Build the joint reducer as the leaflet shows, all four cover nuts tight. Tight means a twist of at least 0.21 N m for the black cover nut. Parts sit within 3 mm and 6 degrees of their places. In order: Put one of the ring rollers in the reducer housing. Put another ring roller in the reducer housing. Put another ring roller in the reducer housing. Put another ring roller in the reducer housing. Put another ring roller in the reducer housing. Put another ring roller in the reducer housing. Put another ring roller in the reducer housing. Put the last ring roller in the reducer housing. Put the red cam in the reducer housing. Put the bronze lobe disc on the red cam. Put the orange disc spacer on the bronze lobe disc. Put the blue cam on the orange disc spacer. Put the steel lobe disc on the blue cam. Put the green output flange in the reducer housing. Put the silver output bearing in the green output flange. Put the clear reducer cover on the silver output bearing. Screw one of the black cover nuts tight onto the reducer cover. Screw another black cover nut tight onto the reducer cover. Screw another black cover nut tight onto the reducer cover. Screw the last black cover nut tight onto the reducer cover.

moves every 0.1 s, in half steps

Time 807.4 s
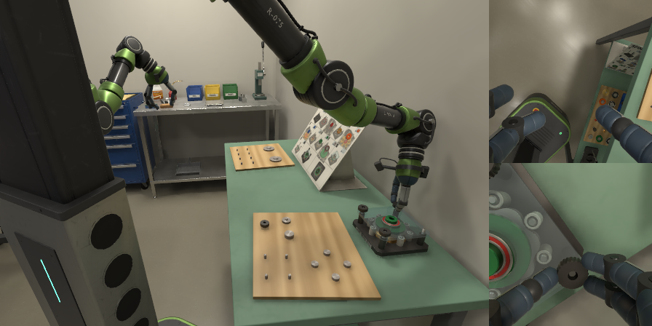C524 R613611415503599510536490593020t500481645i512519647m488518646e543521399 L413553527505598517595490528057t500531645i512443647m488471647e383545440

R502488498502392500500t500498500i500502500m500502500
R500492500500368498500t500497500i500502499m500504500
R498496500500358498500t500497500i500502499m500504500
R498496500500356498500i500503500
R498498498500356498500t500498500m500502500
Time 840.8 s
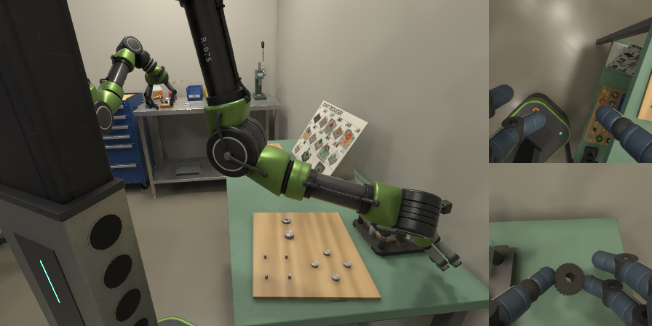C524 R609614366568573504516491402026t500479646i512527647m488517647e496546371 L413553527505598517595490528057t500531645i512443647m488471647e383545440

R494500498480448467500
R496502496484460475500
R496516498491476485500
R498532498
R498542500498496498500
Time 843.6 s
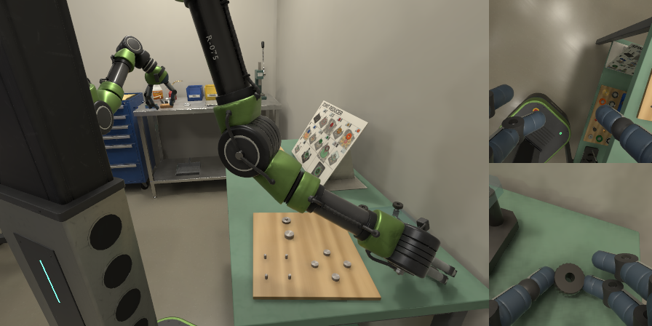C524 R609625366577562517539476411027t500478646i512527647m488517647e502544368 L413553527505598517595490528057t500531645i512443647m488471647e383545440

hold
Rt500501500m500499500
Rt500500501m500499500
Rt500498500i500501500m500501500
Rt500497500i500503500m500502499
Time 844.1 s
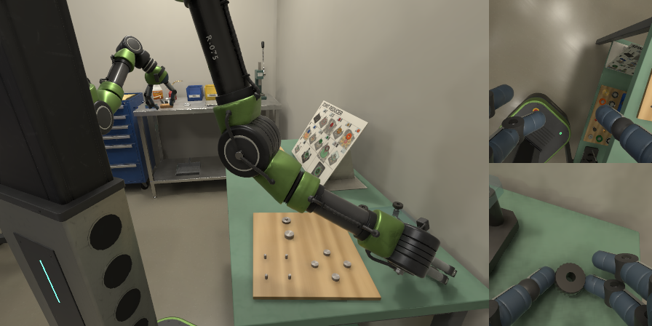C524 R609625366577562517539476411028t500478646i512528647m488519647e502544368 L413553527505598517595490528057t500531645i512443647m488471647e383545440

Rt500495500i500505500m500503499
Rt500495500i500503500m500503500
R498500500t500495500i500499500
Rt500495500i500496500
R498500500i500496500
R498496500t500495501
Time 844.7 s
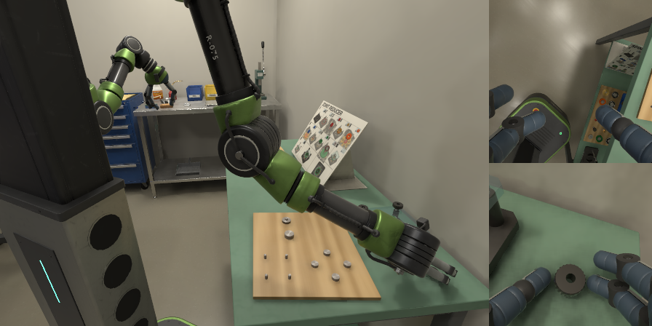C524 R609624366577562517539476411034t500474645i512528647m488522647e502544368 L413553527505598517595490528057t500531645i512443647m488471647e383545440

R498492500
R498484500
R498474498
R498466498t500501500i500499500m500504500
R498466498494496500500t500503500
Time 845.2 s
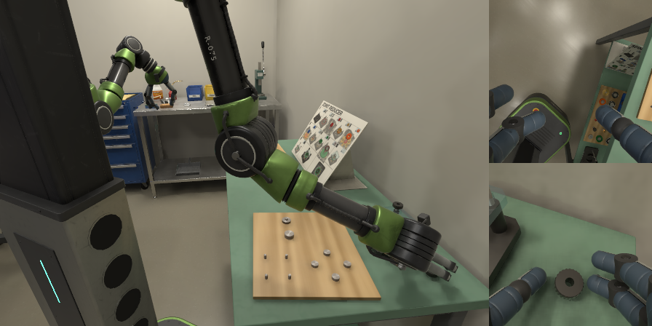C524 R609621366577562517539476411037t500470646i512527647m488522647e500545369 L413553527505598517595490528057t500531645i512443647m488471647e383545440

R500474498482486503500
R500484498465470508500t500502499
R502490498447454512500
R502494498435442517500
R502494500431432517500
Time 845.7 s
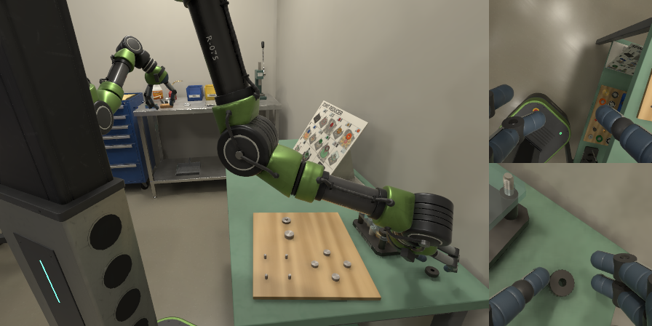C524 R609618366569570516559457432036t500473645i512526647m488525647e502544370 L413553527505598517595490528057t500531645i512443647m488471647e383545440

R502494498431428519500
R502492498433424521500
R502492498437422522500
R502492498441418522500
R502494500446416524500
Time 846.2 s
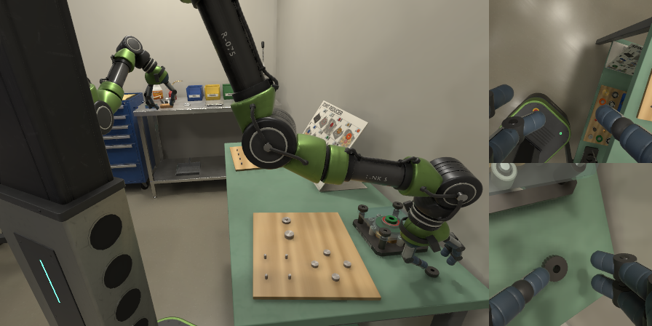C524 R609617366550586512586450498036t500473645i512526647m488526647e513541371 L413553527505598517595490528057t500531645i512443647m488471647e383545440

R502494500450412524500
R502494500454410525500
R500494498458410525500
R500494498462408527500
R500494500466406526500
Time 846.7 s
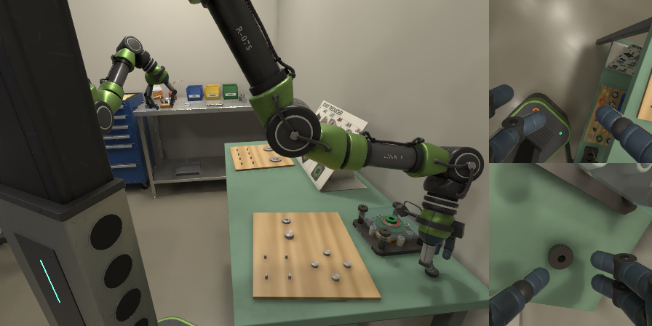C524 R609617366527596507571475565036t500473645i512526647m488526647e523537375 L413553527505598517595490528057t500531645i512443647m488471647e383545440

R502492500472404528500
R500494500476404530500
R502494500482410527500
R500496498488426523500
R500496498493446517500
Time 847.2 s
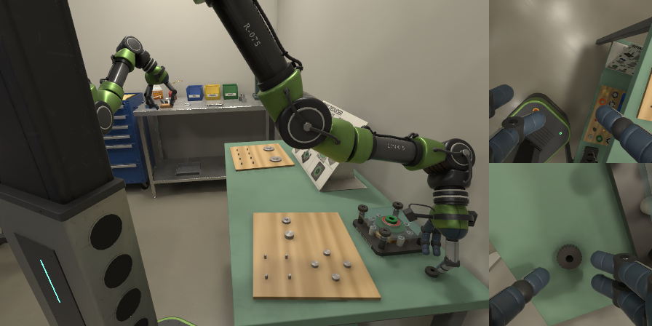C524 R610616366504600502517498599036t500473645i512526647m488526647e528535378 L413553527505598517595490528057t500531645i512443647m488471647e383545440

hold
R498498498498488504500
hold
hold
hold
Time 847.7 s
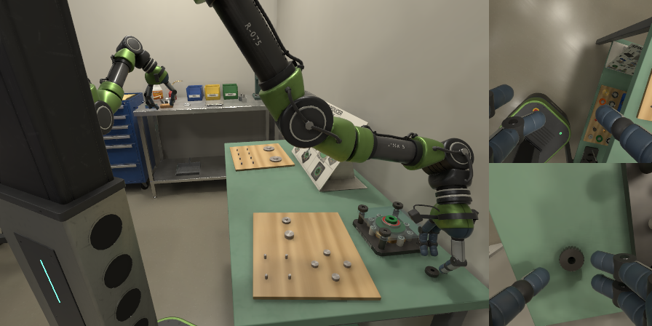C524 R610616366499600500504500600036t500473645i512526647m488526647e528534379 L413553527505598517595490528057t500531645i512443647m488471647e383545440

R498514500500500498500t500501500
R498530500
R498538500
R498538500
R498528500
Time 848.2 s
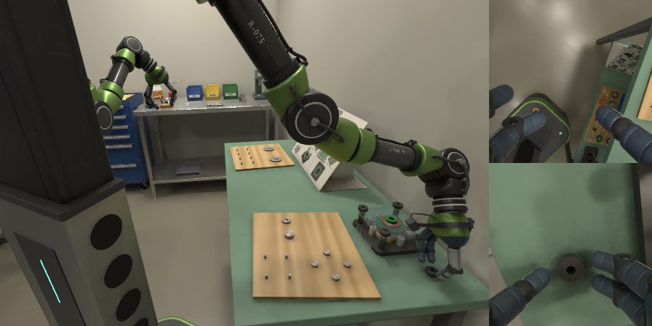C524 R610623366500600500504500600035t500474645i512526647m488526647e531533379 L413553527505598517595490528057t500531645i512443647m488471647e383545440

R498518498
R498508498
hold
hold
hold
Rt500504500i500495499m500495499
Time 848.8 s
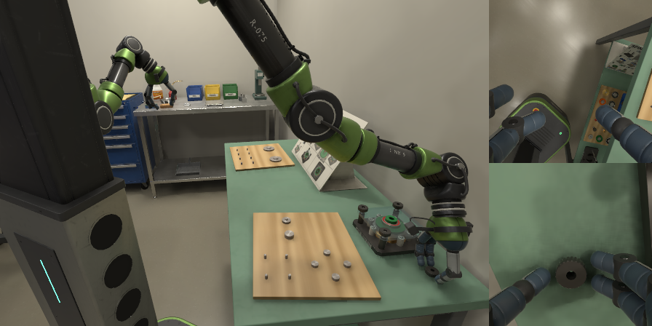C524 R610625366500600500504500600035t500474645i512526647m488525647e532532379 L413553527505598517595490528057t500531645i512443647m488471647e383545440

Rm500494499
Rt500505500i500495500m500494500
Rt500505500i500496500m500495500
Rt500504500i500496500m500495500
Rt500505500i500495500m500495500
Rt500499500i500499500m500499500
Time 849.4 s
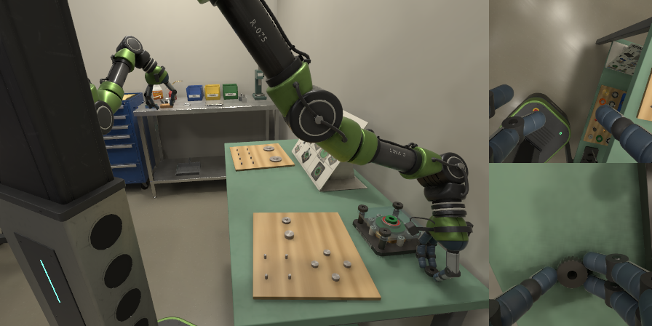C524 R610625366500600500504500600021t500480646i512519647m488518647e533532379 L413553527505598517595490528057t500531645i512443647m488471647e383545440

R498494500t500504499i500498500m500497499
R498488498t500508497i500496498m500494497
R498476498t500511496i500493498m500492497
R496464500
R498450504500496500500i500493498m500492498
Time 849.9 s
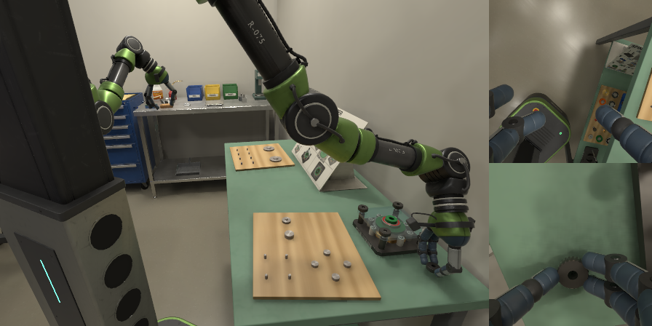C524 R610621366500600500504500600019t500482645i512519647m488518647e531533379 L413553527505598517595490528057t500531645i512443647m488471647e383545440

R499436510500492500500
R504428522500486500500m500491497
R506426536500478500500
R514438555502464500500
R519454573502452500500
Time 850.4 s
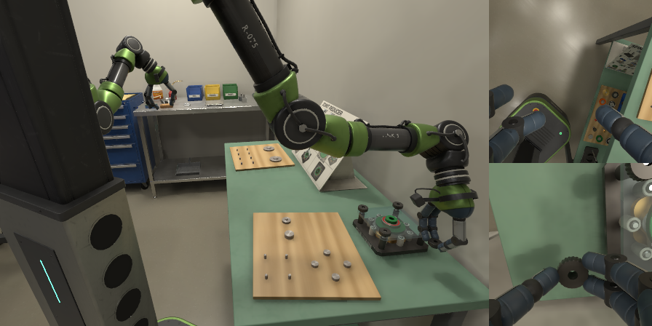C524 R612607373500600500488500599019t500482645i512519647m488518647e525536381 L413553527505598517595490528057t500531645i512443647m488471647e383545440

R524472583502444502500
R524486585502442502500
R519496569502452500500
R511504547502466500500
R504506524
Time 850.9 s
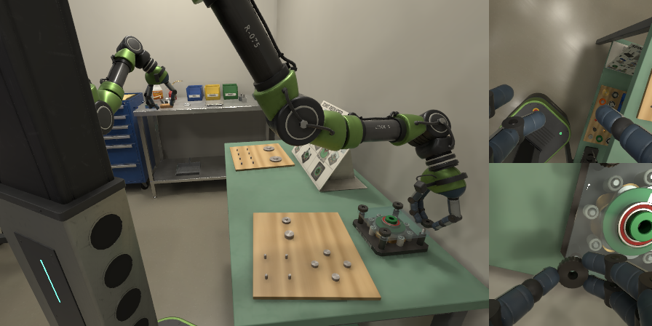C524 R616606387499600501455499589019t500482645i512519647m488518647e525535385 L413553527505598517595490528057t500531645i512443647m488471647e383545440

R501504510
R498502502
hold
hold
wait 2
R498500498502500498500
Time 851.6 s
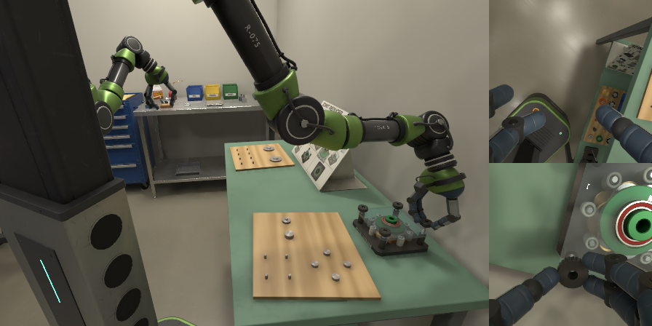C524 R617606388499600501454498589019t500482645i512519647m488518647e526535386 L413553527505598517595490528057t500531645i512443647m488471647e383545440

R500502498
hold
R498502500
R498502500
R498504500
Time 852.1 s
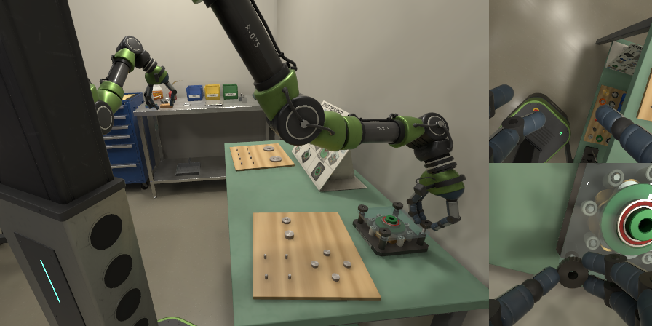C524 R617607388500600502454498589019t500482645i512519647m488518647e525535385 L413553527505598517595490528057t500531645i512443647m488471647e383545440

R498504498
R498504498
R498504498
R498506498
R498508498
